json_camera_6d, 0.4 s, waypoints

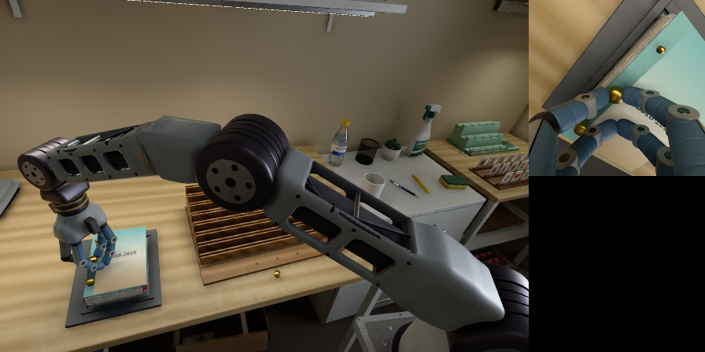R -379 188 677, 1 84 54, 47 -48 74, 10, tips 18 -14 146, 18 12 147, -18 5 146, -18 -6 146. Base. Camera 1458, 10 -81 -58
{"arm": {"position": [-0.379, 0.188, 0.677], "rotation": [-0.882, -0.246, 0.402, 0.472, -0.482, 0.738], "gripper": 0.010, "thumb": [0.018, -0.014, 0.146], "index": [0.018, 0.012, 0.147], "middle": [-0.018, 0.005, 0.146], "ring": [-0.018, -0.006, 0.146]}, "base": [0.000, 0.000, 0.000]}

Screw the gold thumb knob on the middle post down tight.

{"arm": {"position": [-0.379, 0.190, 0.675], "rotation": [-0.822, -0.291, 0.489, 0.569, -0.436, 0.697], "gripper": 0.000, "thumb": [0.018, -0.005, 0.143], "index": [0.018, -0.003, 0.141], "middle": [-0.018, -0.006, 0.140], "ring": [-0.018, 0.006, 0.140]}, "base": [0.000, 0.000, 0.000]}
